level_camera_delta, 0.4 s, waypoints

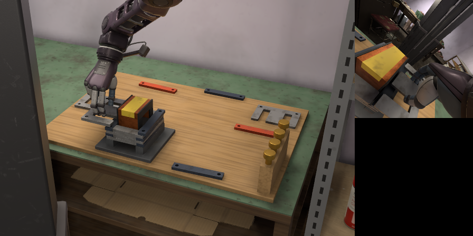R -170 612 1077, -1 100 0, -39 0 -92, 34, tips 12 16 104, 19 62 105, 6 62 105, -8 36 47, -18 35 42. Base. Camera 700, 1 51 86, 100 -1 0

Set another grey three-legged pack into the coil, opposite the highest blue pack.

R524500490501500501486t504537486i498482495m499482494r500499501l500499501 B500500500
